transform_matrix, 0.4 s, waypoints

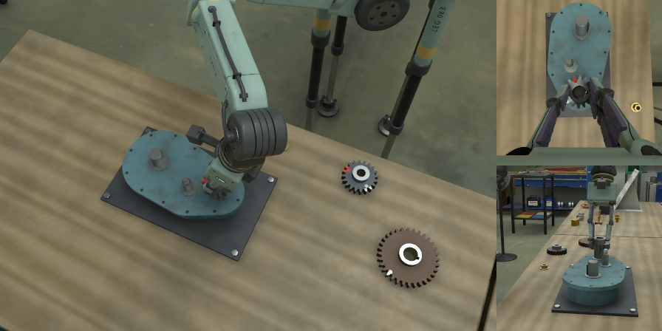R 706 -158 134, -3 -39 -92, -100 7 1, 34. Camera 1023 90 939, -40 -22 -89, -39 92 -6
matrix: -0.058 -0.998 -0.033 0.706 -0.919 0.066 -0.389 -0.158 0.390 0.008 -0.921 0.134; gripper: 0.034

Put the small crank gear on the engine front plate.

matrix: -0.058 -0.998 -0.033 0.706 -0.919 0.066 -0.390 -0.158 0.391 0.008 -0.920 0.124; gripper: 0.024
